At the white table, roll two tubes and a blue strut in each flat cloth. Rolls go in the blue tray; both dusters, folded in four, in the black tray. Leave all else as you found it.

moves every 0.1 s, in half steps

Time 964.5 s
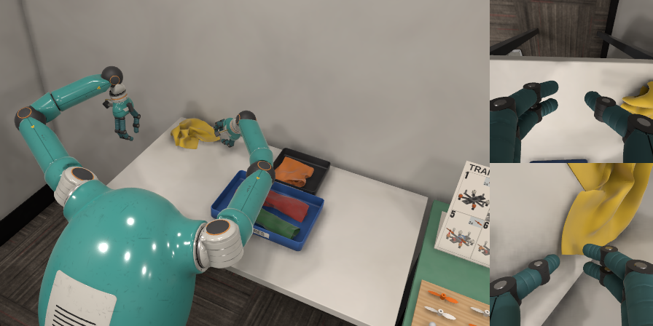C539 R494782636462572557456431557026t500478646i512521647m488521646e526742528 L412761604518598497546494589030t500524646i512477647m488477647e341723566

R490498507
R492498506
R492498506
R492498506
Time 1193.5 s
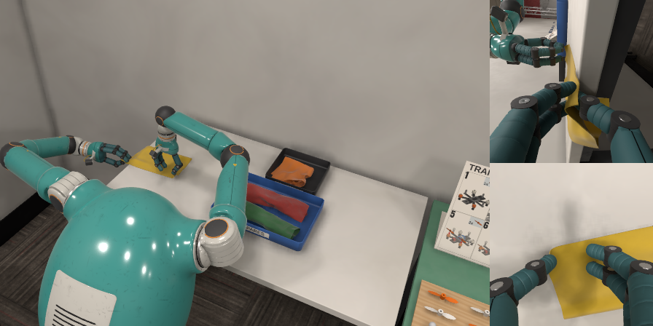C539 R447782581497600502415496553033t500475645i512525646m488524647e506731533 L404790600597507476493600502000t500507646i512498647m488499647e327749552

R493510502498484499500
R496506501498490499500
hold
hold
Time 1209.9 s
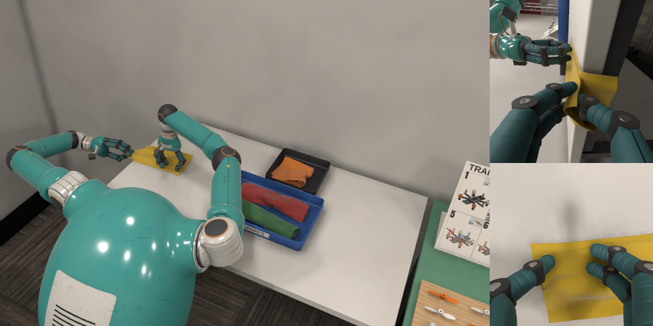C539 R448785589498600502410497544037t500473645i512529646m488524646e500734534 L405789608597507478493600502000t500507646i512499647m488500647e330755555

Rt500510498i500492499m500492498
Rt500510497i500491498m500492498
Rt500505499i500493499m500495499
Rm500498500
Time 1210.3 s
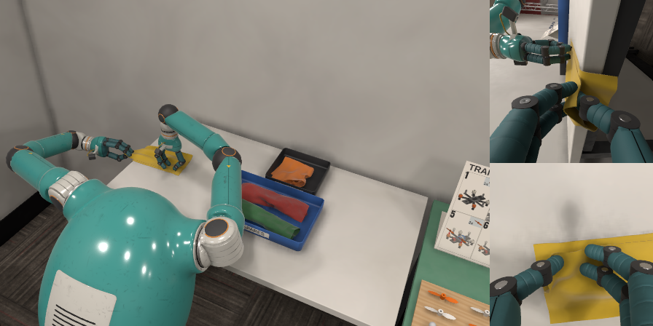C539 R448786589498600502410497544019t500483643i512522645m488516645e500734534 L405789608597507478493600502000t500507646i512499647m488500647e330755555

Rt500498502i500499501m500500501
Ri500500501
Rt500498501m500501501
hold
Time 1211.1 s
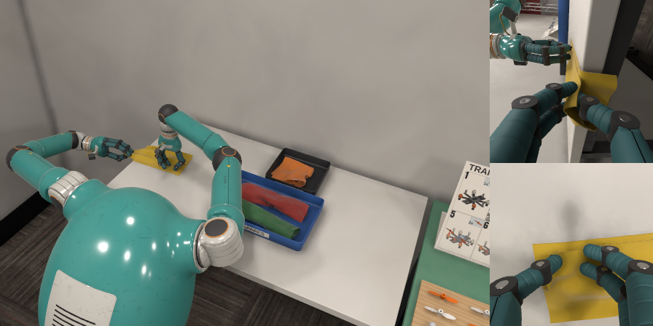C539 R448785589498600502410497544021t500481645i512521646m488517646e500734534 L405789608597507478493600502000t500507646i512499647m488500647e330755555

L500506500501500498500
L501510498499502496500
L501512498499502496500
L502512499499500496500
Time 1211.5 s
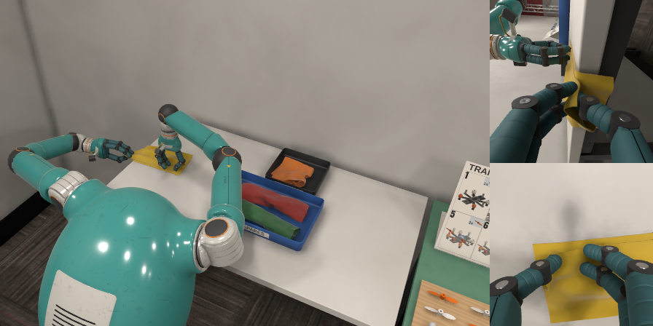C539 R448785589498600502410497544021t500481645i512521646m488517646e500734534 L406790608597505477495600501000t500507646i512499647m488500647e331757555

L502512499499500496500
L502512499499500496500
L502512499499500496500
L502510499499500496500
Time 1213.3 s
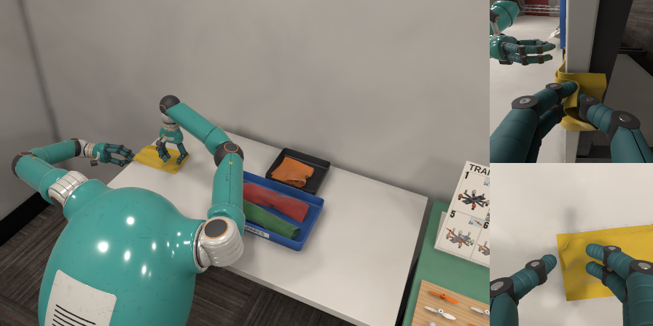C539 R450775588498600501410498544033t500474646i512524647m488524647e501729534 L407794607597500477500600500000t500507646i512499647m488500647e332762555

R513472491
R513474491
R513478491
R512482493
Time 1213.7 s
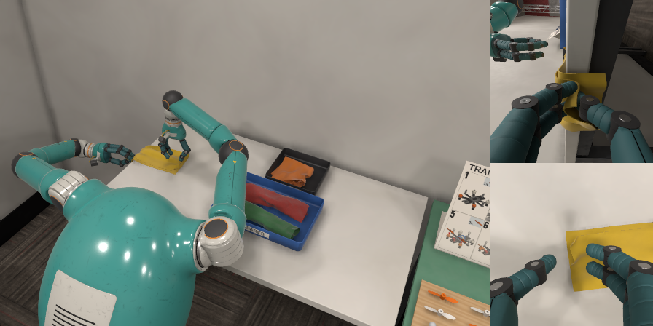C539 R453770586498600501410497544033t500474645i512525647m488525647e505727533 L407794607597500477500600500000t500507646i512499647m488500647e332762555

R507490496
hold
hold
R507498498500494500500t500501500i500499500m500499500 L498498501m500520488
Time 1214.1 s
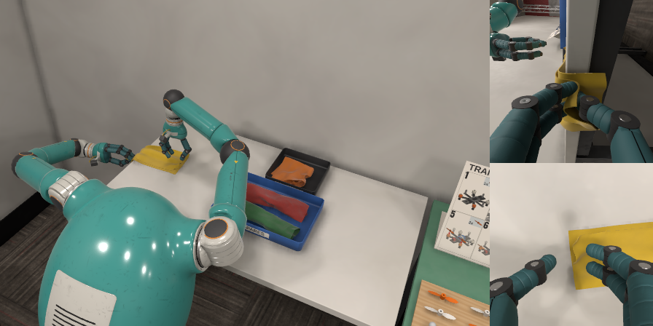C539 R454769586498600501410498544033t500474645i512525647m488525647e506726533 L407794607597500477500600500000t500507646i512499647m488500647e332762555

R514494496500488500500 L496496501t500479488i500516491m500515491
R518492495500484500500 L495498503t500496496i500499497m500498497
R518494495500480500500 L495500503t500513500i500482500m500482500
R521494493500478500500 L493502504t500516500i500481499m500480500
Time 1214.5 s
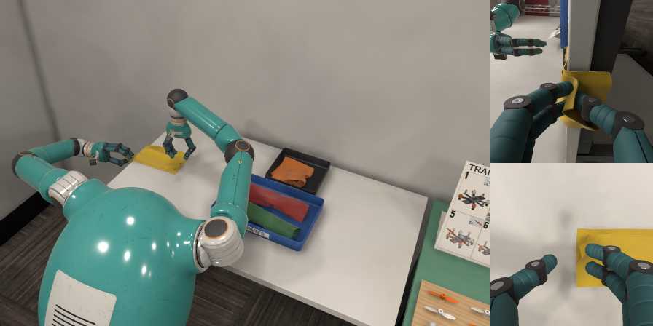C539 R458768585498600501405498531032t500475645i512524647m488524647e510726532 L405793608597500477500600500003t500512645i512490646m488491646e332761555

R523492492500476500500 L493502504t500506501i500493500m500491501
R525492493500474500500 L492502506t500506500i500494500m500493500
R525492493498474499500e523492494 L490502506t500510500i500489500m500489500
R523492492499472498500e518492495 L490502506t500512500
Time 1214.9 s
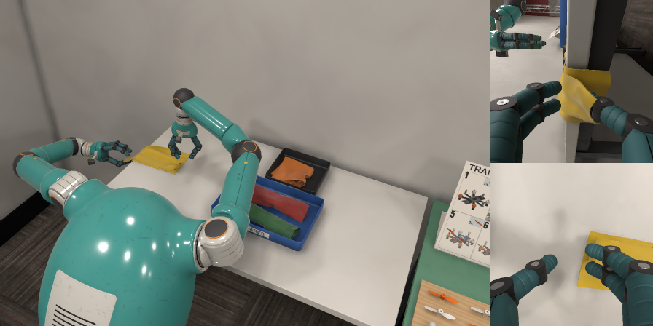C539 R462766583498600500401498515032t500475645i512524647m488524647e515726531 L404794609597500477500600500023t500521645i512481646m488481646e333762556

R523490494499472498500e519494493 L490502507499500502500i500491500
R525492493499470498500e518494495 L491500508
R525494493499470498500e524486490 L491502508499500502500t500501500
R525492493500470500500e523480492 L490500507501500502500
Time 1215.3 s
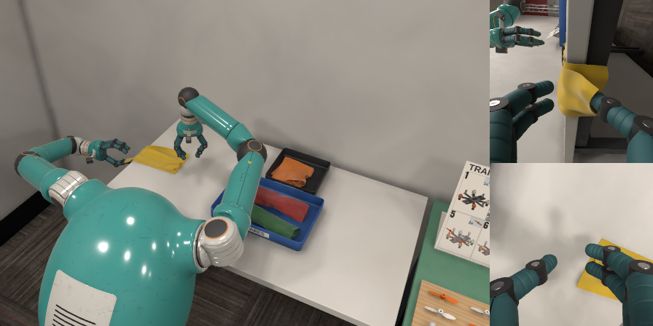C539 R468764581500600500400500490032t500475645i512524647m488524647e519723530 L401794611597502477498600500040t500529645i512472646m488472646e334762556

R525492493500468500500e526484489 L490502507t500504500i500495500m500495500
R527494493500468500500 L491500508499500502500t500508500i500492500m500492500
R525494493500470500500 L493502509499500504500
R527496493498472499500 L493502509
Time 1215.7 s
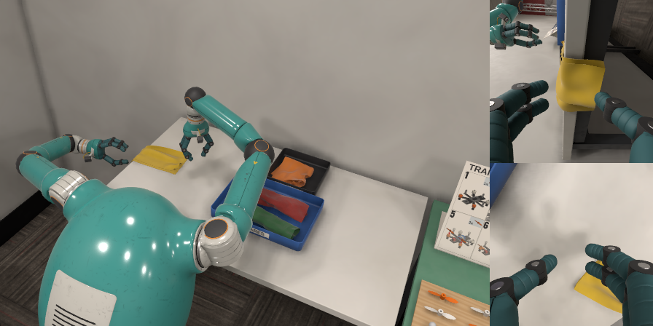C539 R474763579500600500405500468032t500475645i512524647m488524647e524722528 L400795612597504477496600500053t500536645i512466646m488466646e335762557

R525494493500470500500 L493502509
R523496492500470500500 L495502511501502502500
R522496490500472500500e521490491 L497502512
R524498490500476500500e525478484 L495502509
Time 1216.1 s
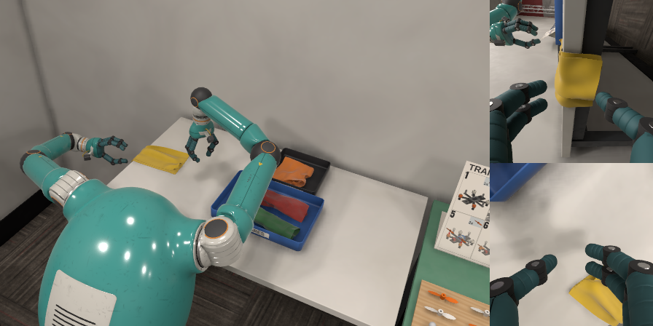C539 R479762577500600500415500448032t500475645i512524647m488524647e529721526 L399795615597505476495600501055t500537645i512465646m488465646e337763559

R522496490500476500500 L495502509
R520498489500478500500 L498502508499500502500
R519498491500480500500 L498504508
R517498492500482500500 L498502508
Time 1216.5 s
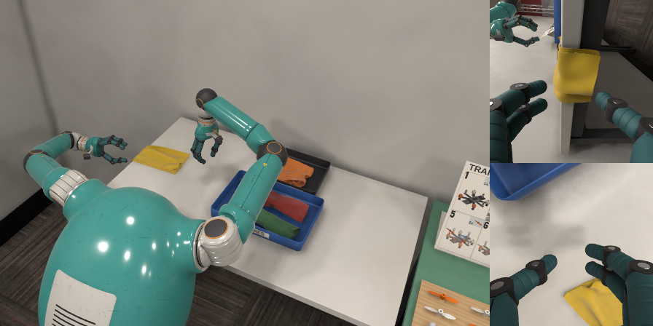C539 R483761575500600500424500435032t500475645i512524647m488524647e534719524 L398796616597506476494600501055t500537645i512465646m488465646e339763561

R514498494498484499500 L498502506502502501500
L499500504
R502500499500498500500
hold
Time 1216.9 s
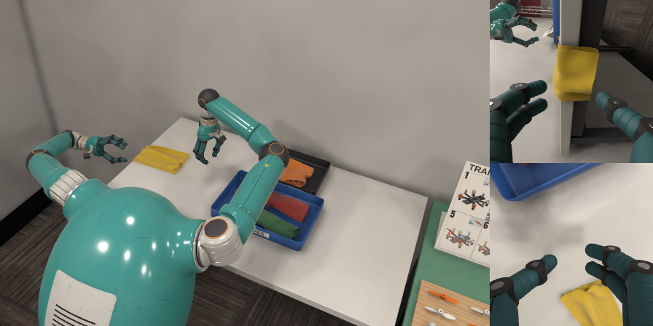C539 R484761575500600500428500431032t500475645i512524647m488524647e535720523 L398796617597506475494600502055t500537645i512465646m488465646e341764562

hold
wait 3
L506500502t500508500i500491500m500491500
L510502503t500512500i500487500m500487500
L514502502499500502500
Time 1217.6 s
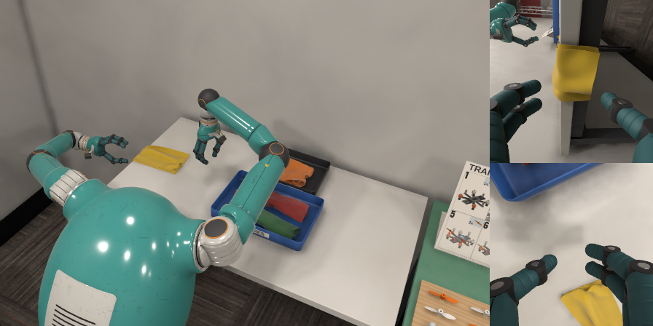C539 R484761575500600500428500431032t500475645i512524647m488524647e535720523 L399796617597507475494600502072t500545645i512456646m488456646e342764562

L514502502i500494500
L516500501
L519502499500498500500t500503500i500497500m500497500
L519502499t500505500i500495500m500496500
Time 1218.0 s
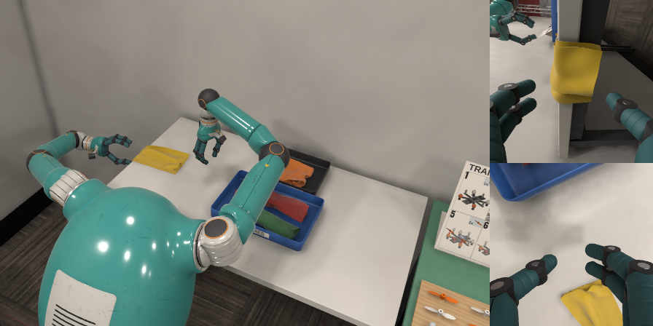C539 R484761575500600500428500431032t500475645i512524647m488524647e535720523 L403796617597507476493600502081t500550645i512451646m488451646e341764562

L518500497i500496500
L520500497
L520500497
L521500493
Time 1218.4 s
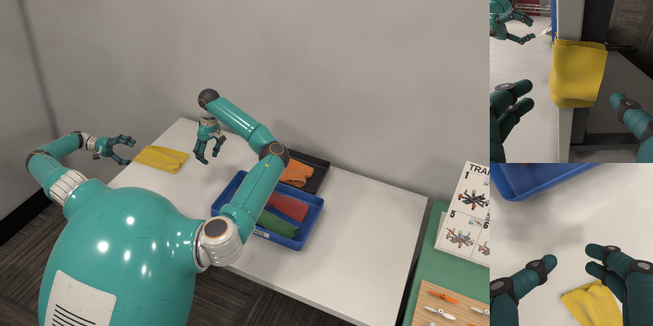C539 R484761575500600500428500431032t500475645i512524647m488524647e535720523 L407796616597507476493600502087t500553645i512449646m488449646e341764562

L519500493
L519500493
L516500494
L514500494
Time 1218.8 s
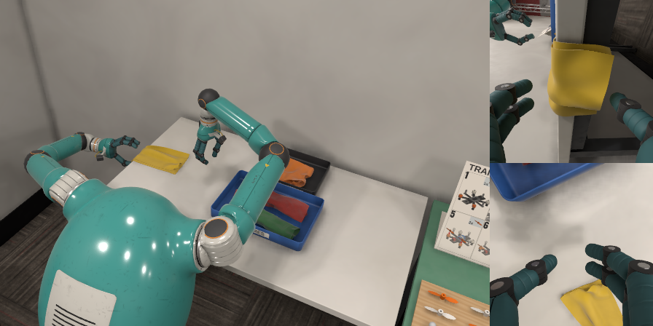C539 R484761575500600500428500431032t500475645i512524647m488524647e535720523 L411796615597507476493600502087t500553645i512449646m488449646e340764561

L514500494
L512500493
L510500494
hold
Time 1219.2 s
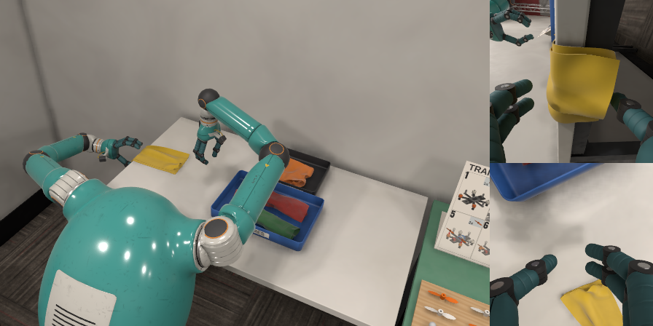C539 R484761575500600500428500431032t500475645i512524647m488524647e535720523 L413796614597507476493600502087t500553645i512449646m488449646e339764560

hold
hold
L502500499t500499500i500501500
L505502497
L505502495
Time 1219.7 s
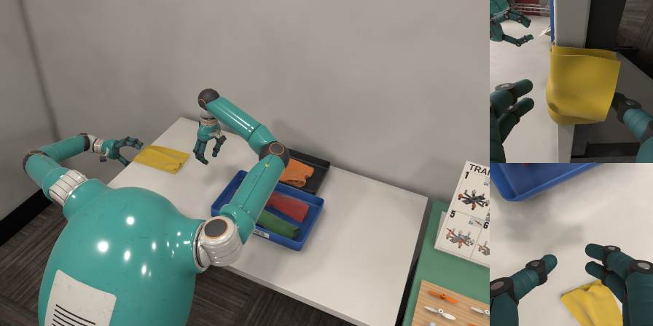C539 R484761575500600500428500431032t500475645i512524647m488524647e535720523 L414796613597507476493600502086t500552645i512449646m488449646e339764560

L507502496
L507500496500502500500
L509500496
L509500496
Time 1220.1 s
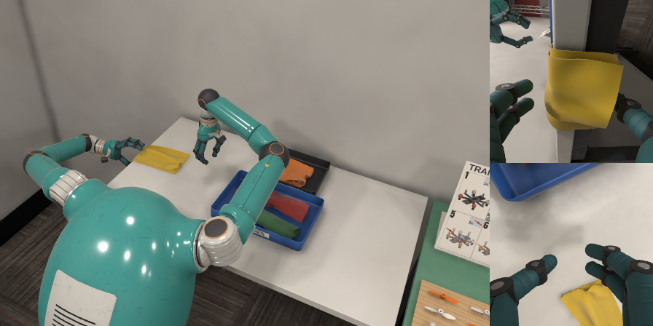C539 R484761575500600500428500431032t500475645i512524647m488524647e535720523 L416797612597507475493600502086t500552645i512449646m488449646e339764560

L510500494
L508500494
L507498498
L504498499
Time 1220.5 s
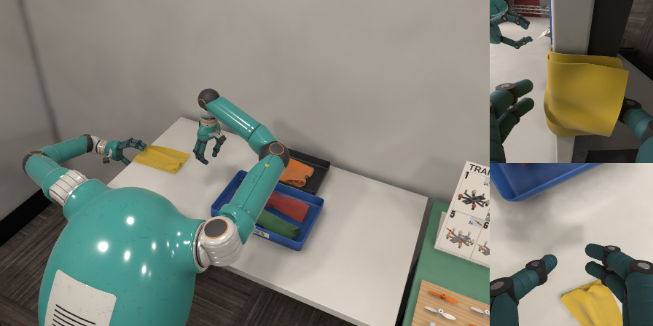C539 R484761575500600500428500431032t500475645i512524647m488524647e535720523 L417796612597507475493600502086t500552645i512449646m488449646e339764560

hold
hold
L500496500t500497500i500503500m500503500
L500492500t500495500i500504500m500505500
L500490500500498500500t500497500m500504500
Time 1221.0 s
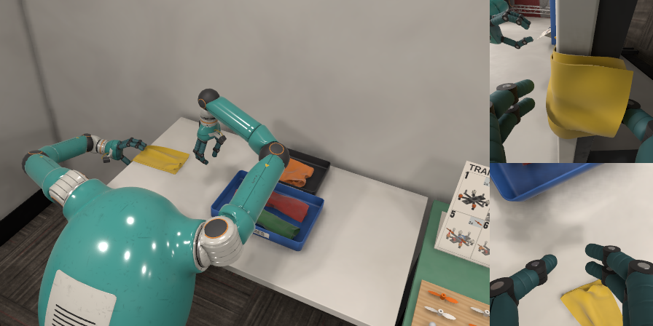C539 R484761575500600500428500431032t500475645i512524647m488524647e535720523 L417795611597507475493600502082t500550645i512451646m488451646e339763560

L500490500t500497500i500505500m500505500
L495494503t500498500
L490496506t500498500i500505500m500506500
L486496506t500497500i500505500m500505500
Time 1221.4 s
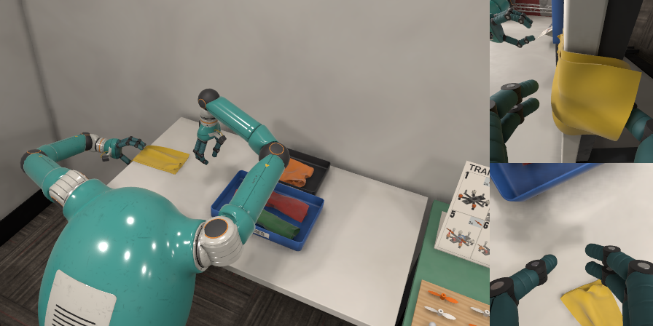C539 R484761575500600500428500431032t500475645i512524647m488524647e535720523 L416794612597507476493600502074t500547645i512456646m488456646e338762560

L486496506t500497500
L485496508t500496500
L486496506t500498500m500502500
L486494506t500493500i500506500m500506500
